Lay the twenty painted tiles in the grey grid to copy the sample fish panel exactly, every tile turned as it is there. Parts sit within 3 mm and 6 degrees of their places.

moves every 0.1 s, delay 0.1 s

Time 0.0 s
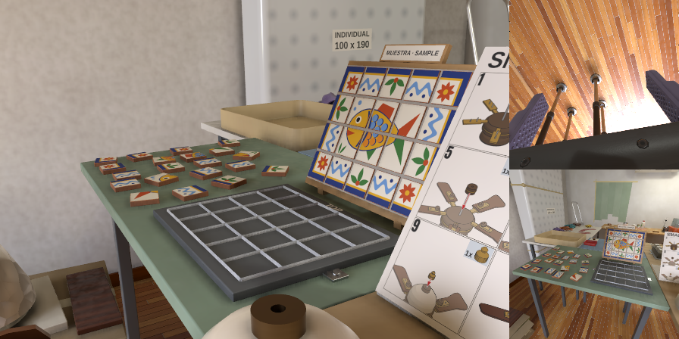C515 R355531309500600500535500406110e328506388

hold
B502500501
B507501502
B515502504
B522503506
B529503509
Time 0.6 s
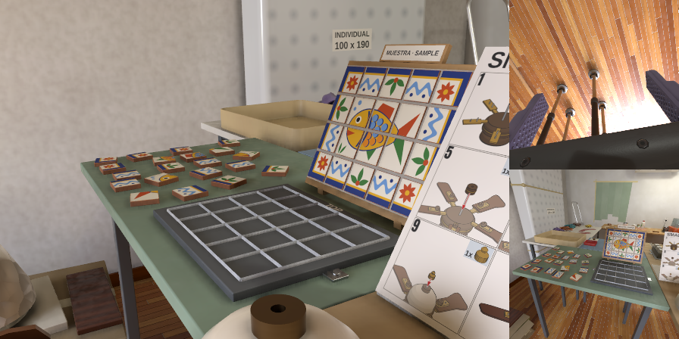C515 R360531314500600500536500407110e332506392

B536504511
B542505512
B548506514
B553506516
B557507517
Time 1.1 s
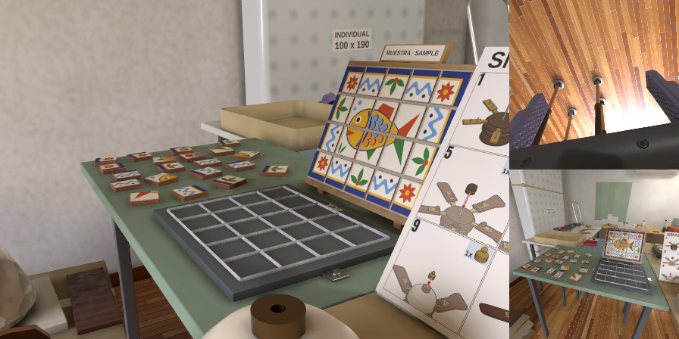C515 R381531333500600500541500409110e350506410

B561508518
B565508519
B568508520
B570509521
B571509521
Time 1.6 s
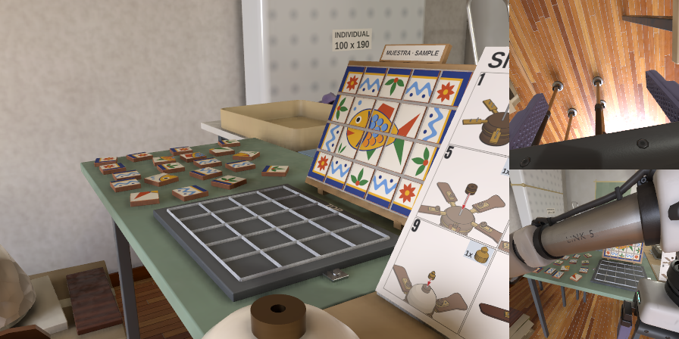C515 R411531363500600500547500412110e374506438

B571509521
B570509521
B569509521
B568509520
B566508519
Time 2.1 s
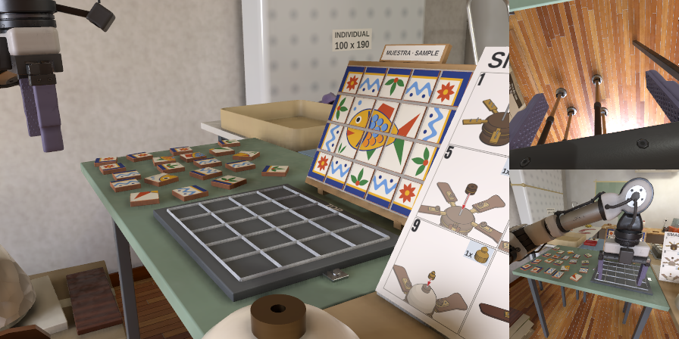C515 R441531399500600500554500416110e398506470

B562508519
B558507518
B553507516
B548506514
B543505512
